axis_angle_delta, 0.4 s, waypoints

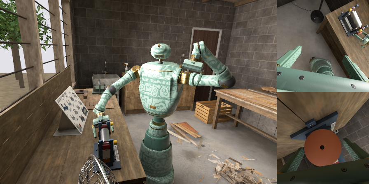R 658 -90 73, 52 73 -44, -71 65 26, 104. L 378 329 442, 40 -13 -91, 5 -99 16, 110. Base. Camera 1305 569 616, -81 -51 -27, -54 84 4

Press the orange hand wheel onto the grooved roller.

right position: -0.5 -0.5 0.1; rotation: 0.80 -0.56 0.23 0.1
left position: 0.0 0.0 0.0
base: 0.0 0.0 0.0
